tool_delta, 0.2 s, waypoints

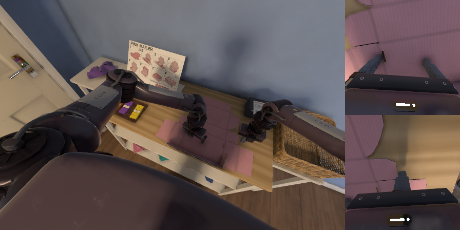R 391 671 293, 1 100 0, 91 -1 -42, 0. L 122 685 330, 9 99 11, 78 0 -62, 109. Base. Camera 701, 0 82 57, 100 0 0

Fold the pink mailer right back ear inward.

R502500505500500500501 L496500515500500501501 B500500500
